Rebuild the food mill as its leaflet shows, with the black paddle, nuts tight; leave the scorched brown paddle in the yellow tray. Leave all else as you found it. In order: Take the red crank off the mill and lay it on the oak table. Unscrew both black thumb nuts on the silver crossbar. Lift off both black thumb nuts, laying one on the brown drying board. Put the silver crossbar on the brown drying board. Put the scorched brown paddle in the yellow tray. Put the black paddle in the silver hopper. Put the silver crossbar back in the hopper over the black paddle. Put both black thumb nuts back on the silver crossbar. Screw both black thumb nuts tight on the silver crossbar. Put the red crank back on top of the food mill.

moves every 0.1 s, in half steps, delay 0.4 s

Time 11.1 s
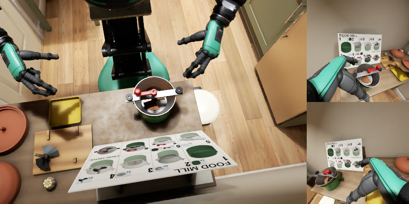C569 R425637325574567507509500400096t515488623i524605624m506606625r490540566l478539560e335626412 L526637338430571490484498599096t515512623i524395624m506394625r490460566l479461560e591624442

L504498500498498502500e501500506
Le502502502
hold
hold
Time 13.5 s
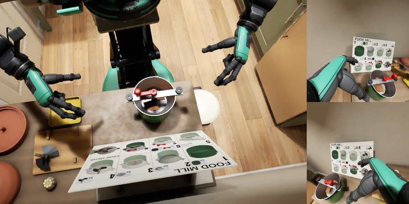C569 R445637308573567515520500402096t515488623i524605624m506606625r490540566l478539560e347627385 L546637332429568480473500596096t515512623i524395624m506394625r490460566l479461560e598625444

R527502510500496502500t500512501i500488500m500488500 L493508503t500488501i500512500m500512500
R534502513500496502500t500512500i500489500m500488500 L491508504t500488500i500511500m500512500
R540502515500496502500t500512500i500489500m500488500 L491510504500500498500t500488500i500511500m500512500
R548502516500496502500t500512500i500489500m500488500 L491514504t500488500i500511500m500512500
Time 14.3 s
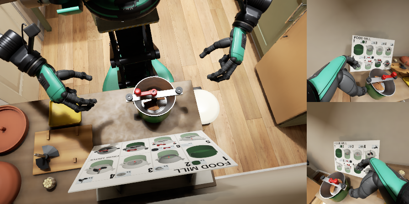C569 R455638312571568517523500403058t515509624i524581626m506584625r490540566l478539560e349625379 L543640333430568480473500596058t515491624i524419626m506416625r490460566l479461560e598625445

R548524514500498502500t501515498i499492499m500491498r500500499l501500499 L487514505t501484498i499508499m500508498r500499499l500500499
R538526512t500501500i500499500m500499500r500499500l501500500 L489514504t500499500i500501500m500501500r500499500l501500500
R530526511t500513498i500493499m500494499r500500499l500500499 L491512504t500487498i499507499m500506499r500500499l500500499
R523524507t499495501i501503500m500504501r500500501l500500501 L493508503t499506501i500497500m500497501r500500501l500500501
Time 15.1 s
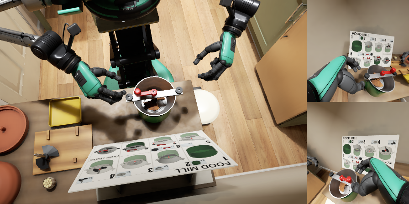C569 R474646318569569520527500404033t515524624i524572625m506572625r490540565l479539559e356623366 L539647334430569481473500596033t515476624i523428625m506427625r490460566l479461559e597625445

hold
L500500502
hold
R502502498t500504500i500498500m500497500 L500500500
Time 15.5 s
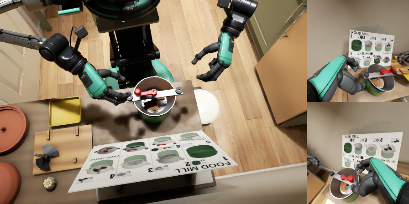C569 R476648319569570520527500404044t515517624i524576625m506576625r490540566l479539560e357623364 L538648334431569481473500596044t515483625i523424625m506424625r490460567l478461560e597625445

R507510495498500500500t501507499m500497499r500500499l500500499e506494493
R514522493t502527493i499487498m500488496r500500497l500500498
R518528492498500500500t500502500i500497500m500497500r500500499l500500499
R522530494t501516496i499491498m500491498r500500499
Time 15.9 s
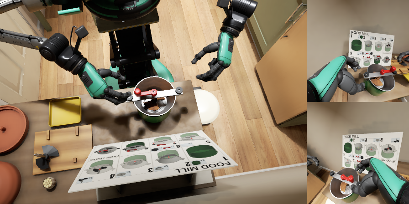C569 R476648319569569520527500404043t515518624i524576625m506576625r490540566l479539560e357623364 L538648335431569481473500596044t515483624i523424625m506424625r490460567l478461559e597625445

R524528501t499488503i500504501m500504502r500500501l501500501
R525528506r500500501
R523524507
R519518506
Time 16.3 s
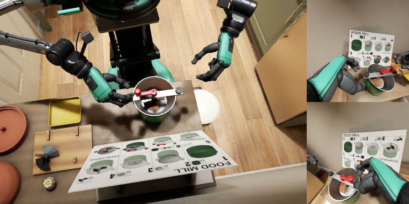C569 R480653317569569519527499404022t516531623i524568624m506568624r490540565l478539559e359623361 L538648335431570481473500596044t515483624i523424625m506424625r490460567l478461559e597625445

R512510503
R504504501
R500500500498500500500
hold
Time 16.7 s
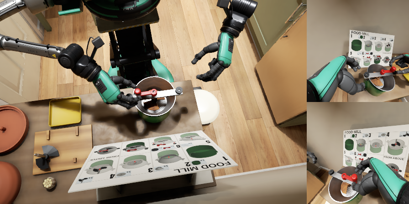C569 R485659319569569519527499404033t515523624i523571625m506572625r490540566l479539559e362625357 L538648335431570481473500596044t515483624i523424625m506424625r490460567l478461559e597625445

hold
Rt500503500i500498500m500498500
Rt500509500i500492500m500492500
Rt500512500i500489500m500489500
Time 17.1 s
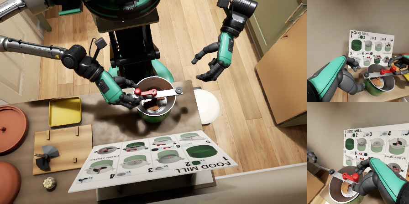C569 R485659319570569518527498404033t515523624i523571625m506572625r490540566l479539559e363625356 L538648335431570481473500596044t515483624i523424625m506424625r490460567l478461559e597625445

Rt500507500i500492500m500492500
Rt501505498i500498499m500499499
Rt501512496i499497498m500497498r500500497l500500498
Rt502520492i499493497m500493496
Ri499491497r500500497l501500497
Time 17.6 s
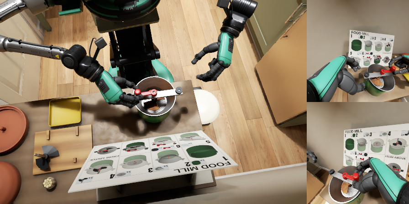C569 R485659319570569518527498404017t515530625i524563626m506563625r490540566l479539559e363625356 L538648335431570481473500596044t515483624i523424625m506424625r490460567l478461559e597625445

Rt502517494i499490497m500491496r500500497l501501497
R500498500i498490497r500500497
R500492500r500500497l500500498
R500484500r500500497l500500498
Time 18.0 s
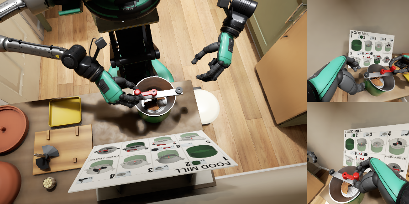C569 R485659319570569518527498404015t515534623i524564625m506564625r490540563l479539557e363625356 L538648335431570481473500596044t515483624i523424625m506424625r490460567l478461559e597625445

R500480500
R500478502m499491497r500501497l500501498
R500478502
R500478500
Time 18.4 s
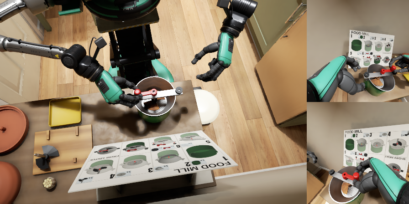C569 R485658319570569518527498404015t515533623i523563625m507564624r490540560l479540554e363624356 L538648335431570481473500596044t515483624i523424625m506424625r490460567l478461559e597625445

R500480500r500501499l500501499
R500484500
R500490500
R500496500r499501499l500501499
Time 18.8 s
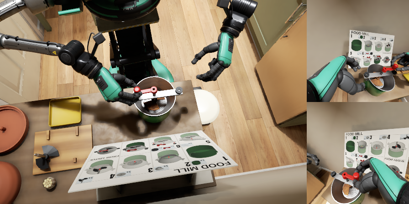C569 R485653319570569518527498404015t515533623i523563625m506563625r490541557l479541552e363623356 L538648335431570481473500596044t515483624i523424625m506424625r490460567l478461559e597625445

hold
hold
R483500492500504500500
R463502482500508500500
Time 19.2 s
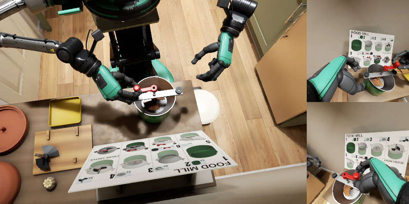C569 R485651319570569518527498404015t515533623i523563625m506563625r490542556l478542551e363622356 L538648335431570481473500596044t515483624i523424625m506424625r490460567l478461559e597625445

R437504470498514498500
R417506459497518497500
R398506451497522497500
R391506446497524497500
R388508443495526497500
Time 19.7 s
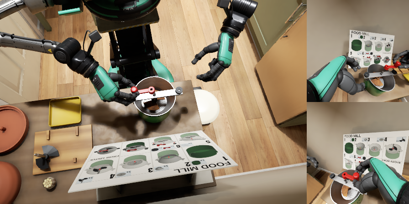C569 R481651316570569516523498403015t515533623i523563625m506563625r490542556l478542551e359624362 L538648335431569481473500596044t515483624i523424625m506424625r490460567l478461559e597625445

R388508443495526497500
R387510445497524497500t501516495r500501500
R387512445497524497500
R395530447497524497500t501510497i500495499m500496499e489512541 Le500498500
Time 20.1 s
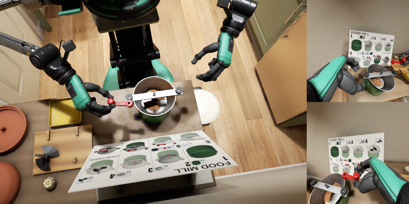C569 R459653305573568502507495400015t515533623i523563625m506563625r490542556l478542551e350627377 L538648335431569481473500596044t515483624i523424625m506424625r490460567l478461559e597625445

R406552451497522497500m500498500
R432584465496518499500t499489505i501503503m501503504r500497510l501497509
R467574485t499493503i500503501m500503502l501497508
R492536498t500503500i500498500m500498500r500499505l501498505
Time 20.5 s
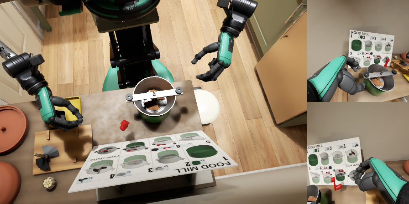C569 R436655292574566486489492401000t516546619i522556623m506555622r490543556l478542551e347628388 L538648335431569481473500596044t515483624i523424625m506424625r490460567l478461559e597625445

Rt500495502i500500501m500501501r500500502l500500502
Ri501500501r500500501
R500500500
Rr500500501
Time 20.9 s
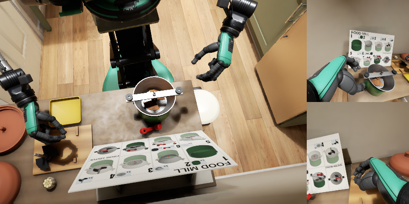C569 R424669286573565478479490403003t515540623i523558625m506558624r490540565l479539558e346629389 L538648334431570481473500596044t515483624i523424625m506424625r490460567l478461559e597625445

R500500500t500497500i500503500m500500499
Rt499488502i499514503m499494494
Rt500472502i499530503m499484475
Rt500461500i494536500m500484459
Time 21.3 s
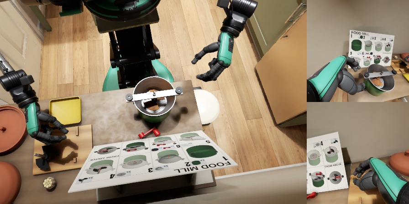C569 R424670286572565478479490403006t515536625i524558625m506558625r490540565l478539559e346629389 L538648335431570481473500596044t515483624i523424625m506424625r490460567l478461559e597625445

Rt501467498i494533496m501494460
Rt500476496m501500476
Ri496510497
Rm500501496
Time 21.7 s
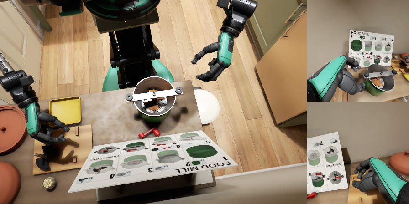C569 R424670286572565478479490403029t515518627i523579629m505546609r490540566l478539559e346629389 L538648335431570481473500596044t515483624i523424625m506424625r490460567l478461559e597625445

Rm500501497
R506500501500496502500t500506501i499495501
R516500501499492506500t500512501i499490501
R532500503497484512500t500513501i500488501
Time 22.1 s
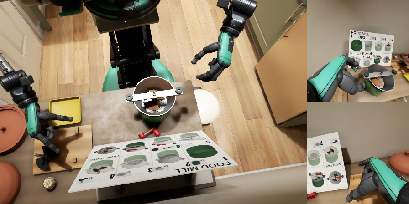C569 R424670286572565478479490403070t515489623i517605624m506542577r490540566l478539559e346629389 L538648335431570481473500596044t515483624i523424625m506424625r490460567l478461559e597625445

R549502502496476518500t500513500i500491500
R563504503495468523500t500512500i500490500
R574504506494462527500t500503500i500498500
R582504508493458531500t500509500i500490500m500500499r500500499l501500499
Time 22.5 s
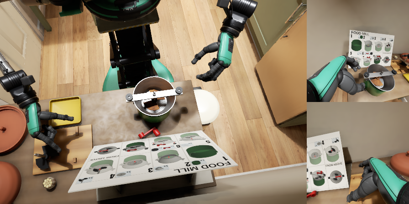C569 R427670286571567480483489402059t515496624i515597626m506544574r490540566l478539559e347629387 L538648335431570481473500596044t515483624i523424625m506424625r490460567l478461559e597625445

R587502506491458533500t500504500i500498500m501500500r500500501l501500500
R587504506491458531500t500504500i500497500m500500501
R586504508493456531500t500503500i500497500m500500501r500500501e545486424
R586504508493456531500t501512499i501488499m500500497r500500498l500500498
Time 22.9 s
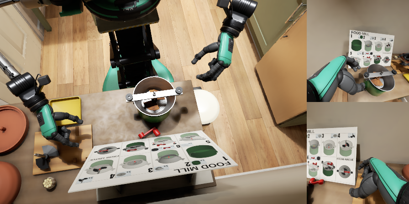C569 R440671288562578494510485402043t515507624i515588626m506544574r490540566l478539559e351629375 L538648335431570481473500596044t515483624i523424625m506424625r490460567l478461559e597625445

R588504509491458533500t501500500i500499500m500500499r500500499l500500501
R590512509494462529500t500496500l500500501
R592520508495466525500m500500502r500500501
R584530508496476518500e572492442
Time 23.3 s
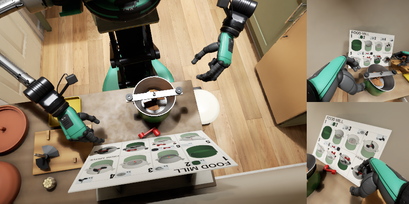C569 R457673290542590506544486411035t515513624i515582626m506544575r490540566l479539559e361626359 L538648335431570481473500596044t515483624i523424625m506424625r490460567l478461559e597625445

R566534506496488509500t500499500
R550532505
R542532505
R536528504
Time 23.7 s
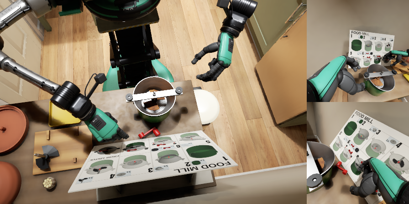C569 R476676292521597511568493427036t515512624i515582626m506544574r490540566l479539560e376625344 L538648335431570481473500596044t515483624i523424625m506424625r490460567l478461559e597625445

R528522502
R518514502
hold
hold
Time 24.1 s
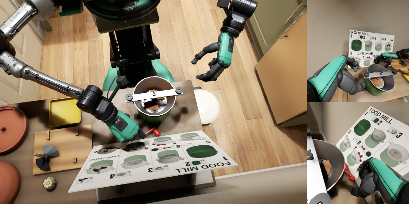C569 R486683293518598510571494429037t515511624i515582626m506544574r490540566l479539560e384626339 L538648335431570481473500596044t515483624i523424625m506424625r490460567l478461559e597625445

hold
R500498500500498500500
R500500500
R501510504500500500500
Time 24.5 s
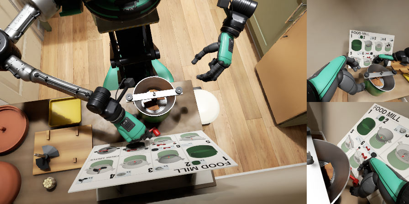C569 R490686293518598510570494429037t515511624i515582626m506544574r490540566l479539560e385627338 L538648335431570481473500596044t515483624i523424625m506424625r490460567l478461559e597625445

R502520509502502502500
R504526511502504502500
R506526511
R506528511502502500500e505504497
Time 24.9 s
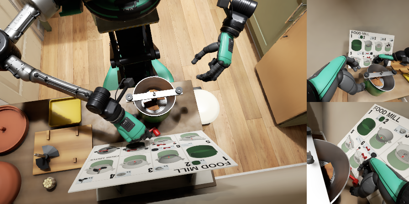C569 R490686293518598510571494430037t515511624i515582626m506544574r490540566l479539560e385628338 L538648335431570481473500596044t515483624i523424625m506424625r490460567l478461559e597625445

R502526511
R501522506
R499518504
hold
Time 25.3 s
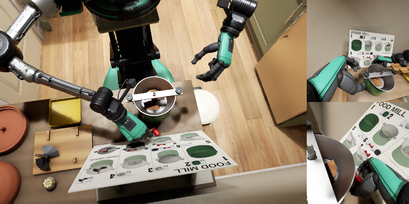C569 R490691296518598511570495428037t515511624i515582626m506544574r490540566l479539560e387629338 L538648335431570481473500596044t515483624i523424625m506424625r490460567l478461559e597625445

hold
hold
hold
Rt500503500i500498500
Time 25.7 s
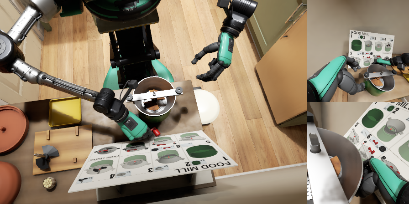C569 R491696297517598512569496428037t515511624i515582626m506544574r490540566l479539560e387631338 L538648335431570481473500596044t515483624i523424625m506424625r490460567l478461559e597625445

R498500500t500505500i500496500
Rt500505500
Rt500504500i500495500
Rt500504500i500495500
Ri500494500
Rt500504500i500494500
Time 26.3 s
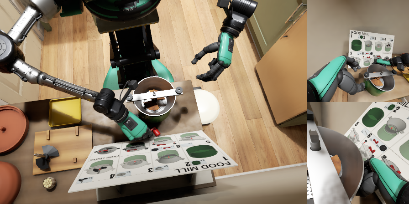C569 R490696297517598512569496428031t515515624i515579626m506544574r490540566l479539560e387631338 L538648335431570481473500596044t515483624i523424625m506424625r490460567l478461559e597625445

Rt500504500i500493500
Rt500504500i500493500
Rt500504500i500493500
Rt500504500i500493500
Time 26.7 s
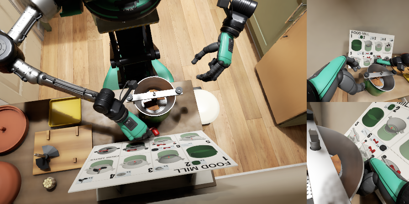C569 R490696297517598512569496428024t515519624i515573626m506544574r490540566l479539560e387631338 L538648335431570481473500596044t515483624i523424625m506424625r490460567l478461559e597625445

Rt500504500i501493500
Rt500504500i501493500
Rt500505500i501493500
Rt500505500i501493500
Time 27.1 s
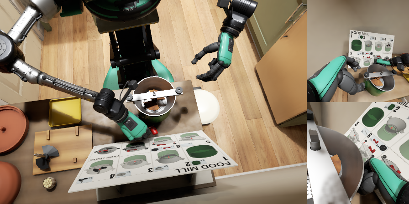C569 R490696297517598512569496428016t515524624i515565626m507544574r490540566l479539560e387631338 L538648335431570481473500596044t515483624i523424625m506424625r490460567l478461559e597625445

Rt500505500i501493499
Rt499505500i500494499
Rt499505500
Rt500501500i500499500
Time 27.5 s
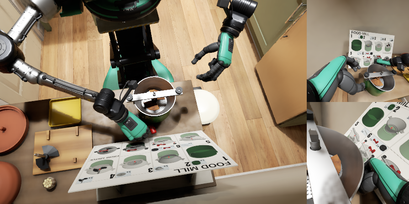C569 R490696297517598512569496428006t516529624i516557626m506544574r490540566l479539560e387631338 L538648335431570481473500596044t515483624i523424625m506424625r490460567l478461559e597625445

Rt501504498i501495498m500500499l500500499
Rt501508497i502490496m500500497r500500497l500500497
Rt501512496i502488495
Rt501511497m500500497r500500497
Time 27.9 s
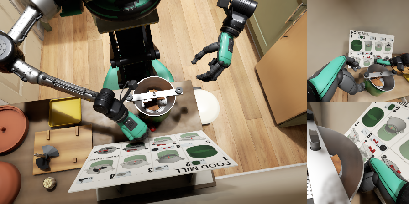C569 R490696297517598512569496428001t515532625i516553626m506544574r490540566l479539560e387631338 L538648335431570481473500596044t515483624i523424625m506424625r490460567l478461559e597625445

Rm500500497r500500497l501501498
Rm500500497l501501498
R498498500m500500497r500500497l501501498
Rm500500497r500500497l500500498
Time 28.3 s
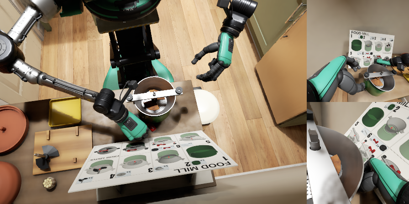C569 R490696297517598512569496428000t515533624i517551625m507544571r490540563l479539557e387631338 L538648334431570481473500596044t515483624i523424625m506424625r490460567l478461559e597625445

R498498500
R498500500m500500497r500501497l500500498
hold
R498500502m500500497l500501498
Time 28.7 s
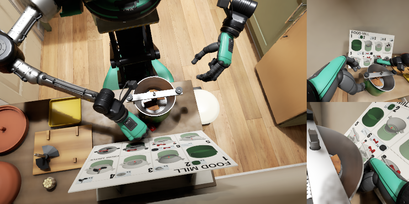C569 R490696297517598512569496428000t515533624i517551625m507544568r490540560l479540554e387630338 L538648335431570481473500596044t515483624i523424625m506424625r490460567l478461559e597625445

hold
R498498500m500501498r500501499
R498498500
hold
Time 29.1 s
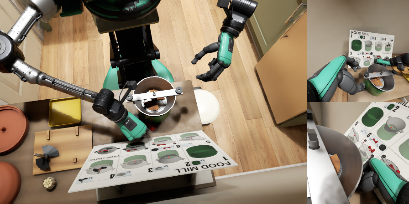C569 R490696297517598512569496428000t515534624i517551625m507544565r490541557l478541552e386631338 L538648335431570481473500596044t515483624i523424625m506424625r490460567l478461559e597625445

R498500500t502510497i502490496r499502499
hold
R498500500
hold
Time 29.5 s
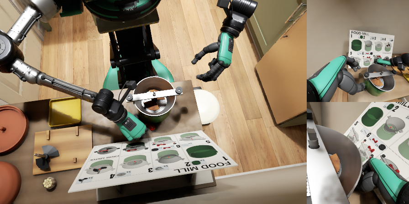C569 R489696297517598512569496428000t515534624i517551625m507545563r490541556l478541551e386630338 L538648335431570481473500596044t515483624i523424625m506424625r490460567l478461559e597625445

R498498500
hold
R498498500
hold
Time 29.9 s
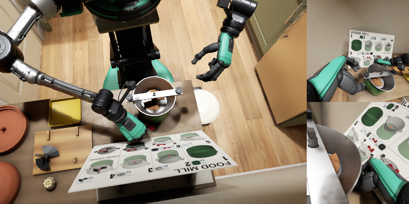C569 R489696296517598512569496428000t515534624i517551625m507545563r490543556l478541551e386631338 L538648335431570481473500596044t515483624i523424625m506424625r490460567l478461559e597625445

hold
Rt503510497
Re503490503 Le500488502
R492498500
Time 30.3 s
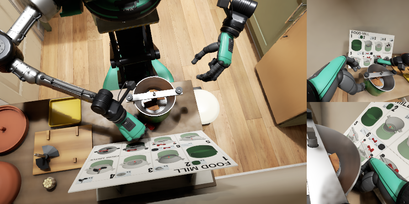C569 R489696296517598512569496428000t514534624i517551625m507545563r490543556l478541551e386631338 L538648335431570481473500596044t515483624i523424625m506424625r490460567l478461559e597625445

R482494498
R474498498
R470490496
R466490499
R459490501
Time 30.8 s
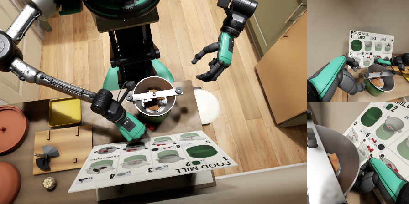C569 R488696296517598511569496428000t515534624i517551625m507545563r490543556l478541551e385629339 L538648335431570481473500596044t515483624i523424625m506424625r490460567l478461559e597624445

R456490505t504510497
R456492505
R456492505
R456492505
